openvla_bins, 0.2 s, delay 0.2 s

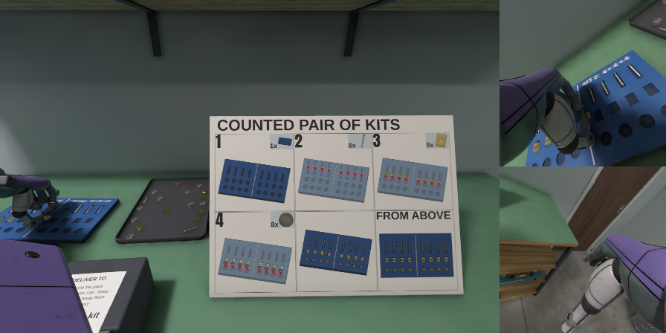R 424 219 -148, 12 83 55, 69 -47 55, 96, tips 15 -12 123, 21 106 124, 4 106 125, -13 107 122. L -475 119 549, -1 88 48, 8 48 -88, 9, tips 18 -30 107, 18 -64 108, 6 -43 74, -10 -40 66. Base. Head 45 27. Camera 369, 0 -89 -45

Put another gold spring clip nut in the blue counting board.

128 128 128 128 128 128 255 128 128 128 128 128 128 128 128 128 128 128 128 128 128 128 128 128 128 20 128 126 128 128 130 128 128 128 128 128 128 128 128 128 128 128 128
